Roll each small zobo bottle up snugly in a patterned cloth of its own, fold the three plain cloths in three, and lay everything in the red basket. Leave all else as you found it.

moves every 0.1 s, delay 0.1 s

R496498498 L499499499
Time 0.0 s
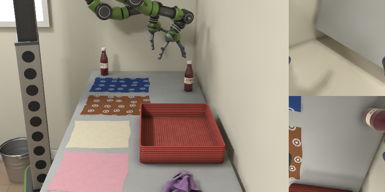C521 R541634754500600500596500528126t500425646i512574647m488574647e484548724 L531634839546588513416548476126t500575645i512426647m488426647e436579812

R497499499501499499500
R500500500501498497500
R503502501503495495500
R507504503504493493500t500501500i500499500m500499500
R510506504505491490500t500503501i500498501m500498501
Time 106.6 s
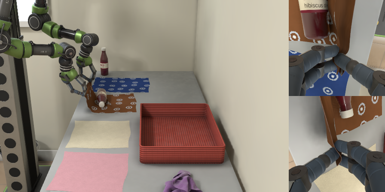C521 R422665684556583500583444494000t500496646i512505647m488505647e343584631 L423666740524597500403524501000t500505641i512495644m488495644e351588772

R534495499501503509500t500518490i500486493m500486493 L526495501500501502500
R534497499501503509500t500519490 L526496501
R534498500501503510500t500519489i500485493m500485493 L526498501500500502500
R533502500501503510500t500520488i500484492m500484492 L526501501501500502500
R533507499501502510500t500521488 L526504501501500502500
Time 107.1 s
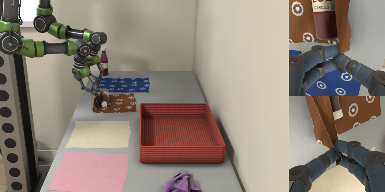C521 R436663684543590500590457489000t500496646i512505647m488505647e352588644 L435664740522598500402522502000t500505641i512495644m488495644e360590768

R531512499500502511500i500483492m500483492 L525507501500501503500
R529515499500501511500t500522487i500483491m500483491 L524509502500501503500
R526518499500501511500i500482491m500482491 L522511501500500503500
R523520499500500511500t500523486i500482490 L521514502500500504500
R519522499500500512500t500524485i500481490m500481490 L518516502500500504500
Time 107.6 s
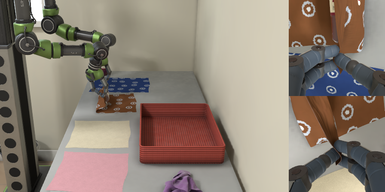C521 R449667684529596500595471486000t500497645i512505647m488505647e369591653 L445667741518598500402518503000t500505641i512495644m488495644e371591764

R515524499500500512500m500480490 L516519502500500505500
R510524499500500511500t500525484i500480489m500480489 L513520502500500506500
R506523499500500511500m500479489 L511522502500500507500
R502521499500500510500t500526483i500479488 L507520502500500507500
R500517499500500509500t500527482i500478488m500478488 L503518502501500506500
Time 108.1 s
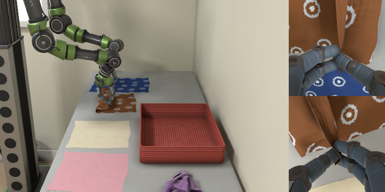C521 R454677684514599500598487486000t500497645i512504647m488504647e386589658 L452675742511599500401511503000t500505641i512495644m488495644e384590761

R498513499500500507500 L501514502501500505500
R497509499500500505500 L499510502
L498506501500500502500
hold
L498501501
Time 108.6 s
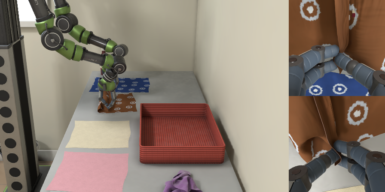C521 R454682684504600501599496486000t500497645i512504647m488504646e395587660 L453681742504600500400504503000t500505641i512495644m488495644e392588759

hold
hold
R501500499 L500499501t500485492i500514494m500513494
R502500499t500520488i500484492m500484492 L501499501t500487494i500512495m500511495
R503500498t500502496i500498497m500498497 L502499501t500492497i500508497m500507497
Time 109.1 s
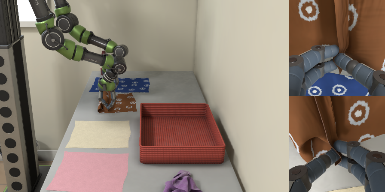C521 R454683684503600501599497486000t500497645i512504647m488504647e395587661 L453681742504600500400504503000t500505641i512495644m488495644e392588759

R502500498t500495500i500502500m500502500 L502500501t500503501i500497500m500497500
R502500498t500486500i500512500m500512500 L503500501t500510504i500491502m500490503
R502500499t500491501i500507501m500507501 L503500501t500511504i500490502m500490503
R503500500t500487500i500512500m500512500 L503499500t500512503i500489502m500489502
R503500500t500494500i500507500m500507500 L502499500t500507501i500494501m500494501
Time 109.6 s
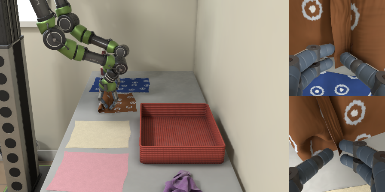C521 R456683683504600500599497486009t500486645i512512647m488512646e397587661 L455681742503600500400503503011t500515645i512486646m488486647e394588759

R502499500t500496500i500505500m500505500 L502499500t500503500i500497500m500497500
hold
hold
hold
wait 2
R504501500 L504500500
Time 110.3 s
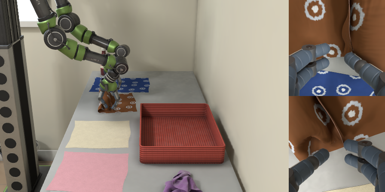C521 R457683683504600500599496486020t500481645i512518646m488518646e398586661 L455681742504600500400504503020t500519645i512482647m488482647e395587759

R509501500i500501500m500501500 L511501500t500501500i500499500m500499500
R517501500 L520501500500498499500
R523500499500501499500 L525499501500496498500
R523495498499501496500 L522496502500493497500
R519490496499502493500 L516494502500491496500
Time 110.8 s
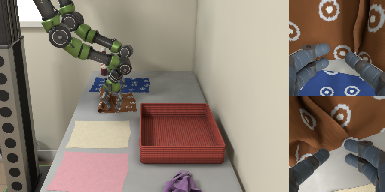C521 R462683683504600500599496486021t500481645i512519647m488519646e403584662 L462681742505600500400505501022t500520646i512481647m488481647e400586758

R511486494500503491500 L509492503500489495500
R505484493502504490500 L503490504499488494500
R502484492504504491500 L501488505498488493500
R500484492506505492500 L500487505496488493500
R499486492507505492500 L500487506495490493500
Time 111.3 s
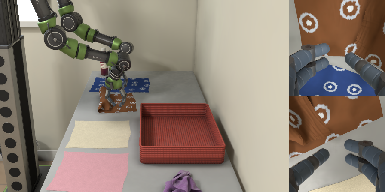C521 R467679681514599501597486482021t500481645i512519647m488519646e398586660 L465678744511599500401511487022t500520646i512481647m488481647e398586759

R499487493507505493500 L500487507493491493500
R498488493507505493500 L499486508492492492500
R498488494508505494500 L498486508491493492500
R497489494508505494500 L497485508490494492500
R497490495508505494500 L497485508490495492500
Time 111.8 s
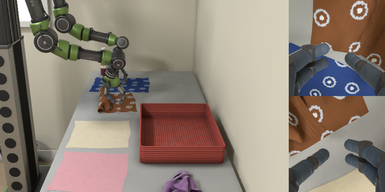C521 R467673679525596510594479473021t500481645i512519647m488519646e389589656 L466673747522597492406519472022t500520646i512481647m488481647e388589762

R498492496507504495500 L497487506491496493500
R498494497506503497500 L497491505493498495500
L498495503495499497500
R499498499
hold
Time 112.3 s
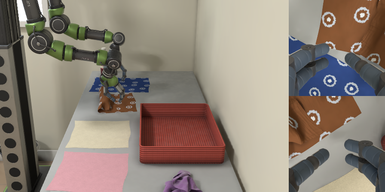C521 R467670677530594517591477467021t500481645i512519647m488519646e383590655 L465669748530594483409523466022t500520646i512481647m488481647e381590764

hold
L499499500
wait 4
R498499500
hold
hold
hold
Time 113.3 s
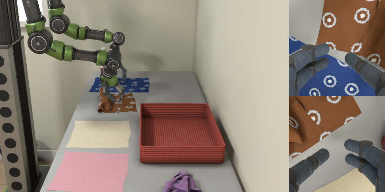C521 R466670677530594517591477466021t500481645i512519647m488519646e383590655 L465668749530594483409523466022t500520646i512481647m488481647e381590764

hold
R499499501t500499500i500501500m500501500 L500499501501501498500t500501500i500499500m500499500
R497498503500499500500t500498500i500502500m500502500 L501498502501502496500t500502500i500498500m500498500
R496497505499498500500 L502498504502504494500
R494496507t500497500i500503500m500503500 L503497505502506492500t500503500i500497500m500497500
R492494510498497499500 L504496506503508489500
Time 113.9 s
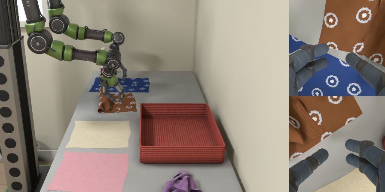C521 R466670678530594517592477467024t500479645i512520647m488520647e382590655 L466668749533593483409526468025t500522646i512480647m488480647e379590764

R491493512498497499500t500496500i500504500m500504500 L505494507504510487500t500503500i500496500m500496500
R489493514498496499500 L506493508505512485500t500503500
R488492515498496499500t500496500i500504500m500504500 L506492509506513484500t500503500i500497500m500496500
R487493516498496499500 L505490510507514484500t500504500i500497500m500496500
R487492517497496499500t500496500i500504500m500504500 L504489510507515484500i500497500
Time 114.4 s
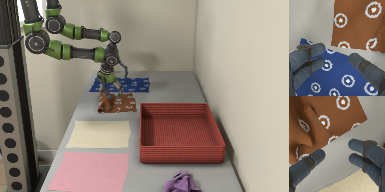C521 R462668683530594516593475472033t500474645i512525647m488525647e379590655 L468666752546587482412543482033t500526646i512475647m488475647e374591764

R487493516497496500500 L503488509508516484500t500504500i500496500m500496500
R487493516497495500500t500496500i500504500m500504500 L502488509509516485500t500503500i500496500
R486493516498495500500t500497500m500503500 L502486509510516485500t500504500i500496500m500496500
R486493517498495499500t500496500i500504500m500504500 L501485508510516486500i500497500
R486494517498496499500 L500484508510516486500t500504500i500496500m500496500
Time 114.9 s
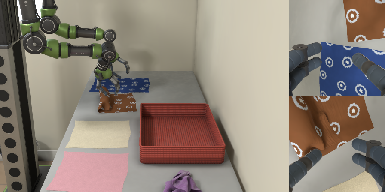C521 R457665689530594514594473479043t500469645i512530647m488530647e376591655 L470661756560578480422562507043t500531646i512470647m488470647e366591764

R486495517497496499500t500496500i500504500m500504500 L499484508510516487500
R486496516497496500500t500496500i500504500m500504500 L499483508511516487500t500505500i500495500m500495500
R486496516497496500500t500496500i500504500m500504500 L498483507512516488500t500503500
R486497516498495500500t500496500i500504500m500504500 L497483507513516489500t500505500i500495500m500495500
R485498516498495499500t500496500i500504500m500504500 L496483507513516489500
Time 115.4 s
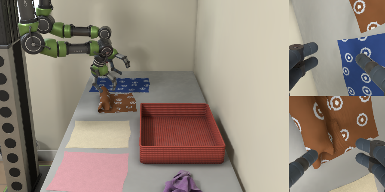C521 R452663696530595512595472485054t500464645i512535647m488535647e373591655 L471655759568569476438572532054t500536646i512465647m488465647e358590764

R484499516498495499500t500496500i500504500m500504500 L495482507513516490500t500504500i500496500m500496500
R484499516497496499500t500496500i500504500m500504500 L494482507514516490500t500503500i500496500m500496500
R485499517497496500500t500496500i500504500m500504500 L494481506514516490500t500504500i500496500m500496500
R485499516497496500500t500496500i500504500m500504500 L493481506514516491500t500504500i500496500m500496500
R485499516498496500500t500497500i500504500m500504500 L493481507514516491500t500504500i500496500m500496500
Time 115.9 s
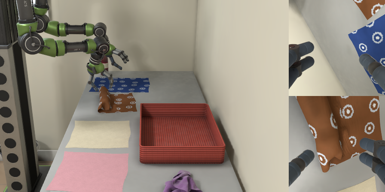C521 R446663702530595510595471492065t500458645i512540647m488540647e371591654 L469648762571565473458570558065t500541646i512459647m488460647e351589763

R484499516498496499500t500497500i500504500m500504500 L492482507515516492500t500504500i500496500m500496500
R484500516498495499500t500497500i500504500m500504500 L492481507516516492500t500504500i500496500m500496500
R484500515498495500500t500496500i500504500m500504500 L491481506517515493500t500504500i500496500m500496500
R484500515498496500500t500496500i500504500m500504500 L491481507517515493500t500504500i500496500m500496500
R484500515498496500500t500496500 L490482507517515494500t500504500i500496500m500496500
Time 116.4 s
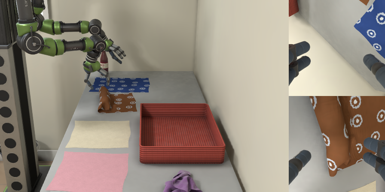C521 R441663709530595509595470499075t500454645i512546647m488546647e371591654 L467640764572563470481559578076t500547646i512454647m488454647e344587763

R484500515497496499500t500496500i500504500m500504500 L490481507517515495500i500496500m500496500
R483500515497496499500t500496500i500504500m500504500 L489481507518514495500t500504500i500495500m500495500
R483500515498496500500t500496500i500504500m500504500 L490480508518514496500
R483500515498496500500t500496500i500504500m500504500 L489479508518514496500t500505500i500496500m500496500
R484501515498496500500t500497500i500504500m500504500 L490479509518514496500t500503500
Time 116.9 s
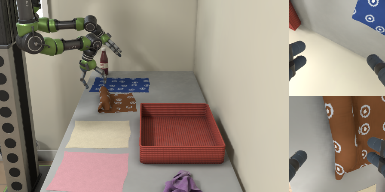C521 R434663715530595507595469505086t500448645i512551647m488551647e371591654 L463633767570565471502539592088t500553646i512448647m488448647e337585762

R484501515498496500500t500496500i500504500m500504500 L489480509519513496500t500504500i500497500m500496500
R485501514498496500500m500503500 L490481508518512497500
R486501513498496499500t500497500i500503500m500503500 L490482507517511497500t500503500i500497500
R487501511t500498500 L491485506515509498500
R489501509499497500500t500498500i500502500m500502500 L493487506513507498500i500498500m500498500
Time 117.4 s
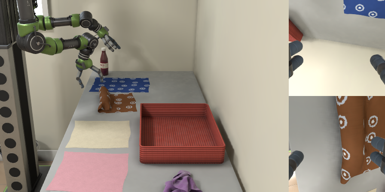C521 R428663721530595506594469512096t500443645i512556647m488556647e372591655 L459626771568569475520515597096t500557646i512444647m488444647e331582761

R491500507499498500500 L494490504510506498500
R493500505 L496492503508504498500m500499499
R496500503499499500500 L497495502
hold
hold
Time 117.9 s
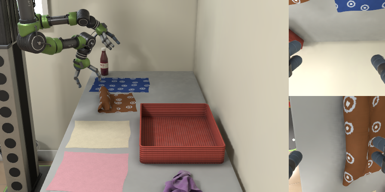C521 R425664724531595505594469515099t500441645i512557647m488557647e372591656 L457622773568571480528501596099t500558646i512443647m488443647e328581761

hold
R499500499
R499505499e499505499 L499504499e500505500
R499513499e499513499 L499513499e500513500
R499523499e500521500 L499523499e500521500
R499529500e500526500 L499529499e500526500
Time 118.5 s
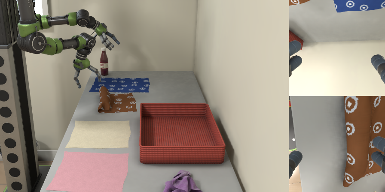C521 R425664724531595505594469515099t500441645i512557647m488557647e372592656 L457622773568571480528500596099t500558646i512443647m488442646e328582761

R500531500e500528500 L500531499e500528500
R500528500e500528500 L500528500e500529499
R500520500e499525499 L500520500e500525499
hold
hold
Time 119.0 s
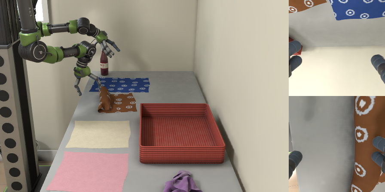C521 R425676724531595505594469515099t500441645i512557647m488557647e373603656 L457634773568571480528500596099t500558646i512443647m488442646e328593761

hold
hold
R500503499 L499500499
R500505499
R501507499
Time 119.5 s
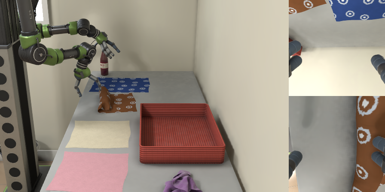C521 R425678724531595505594469515099t500441645i512557647m488557647e373604656 L457635773568571480528500596099t500558646i512443647m488442646e328594761

R501508499
R501508499
R501508499
R503504500
R505501501
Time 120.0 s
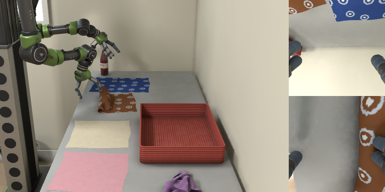C521 R425680723530595505594469515099t500441645i512557647m488557647e373604657 L457635773568571480528500596099t500558646i512443647m488442646e328594761

R510498501
R513497502
R517497502
R518497502
R518498502
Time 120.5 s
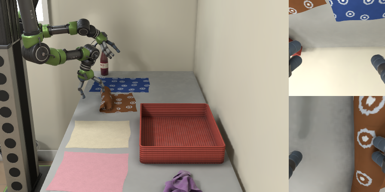C521 R429680724531595505594469515099t500441645i512558647m488558647e375604659 L457635773568571480528500596099t500558646i512443647m488442646e328594761

R518498503i500500499
R518498503m500501499
R517499502
R518500502
R518501502
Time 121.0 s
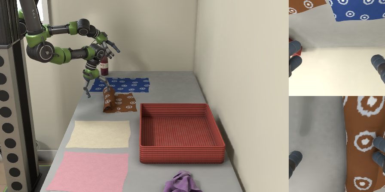C521 R437679726530595505594469515100t500441645i512558646m488558646e379604663 L457635773568571480528500596099t500558646i512443647m488442646e328594761

R518501503i500500501m500500501
R517502503
R517503502
R517503502m500499500
R514503502
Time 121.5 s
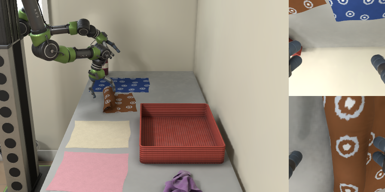C521 R445681727530595505594469515100t500441645i512558647m488559647e384602667 L457635773568571480528500596099t500558646i512443647m488442646e328594761

R511502502
R506502500
hold
hold
hold
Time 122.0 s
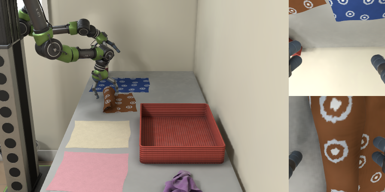C521 R449681727530595505594469515100t500441645i512558647m488558647e387602670 L457635773568571480528500596099t500558646i512443647m488442646e328594761

R495495499
R490491498
R484488497
R479487497
R475488496
R473490496
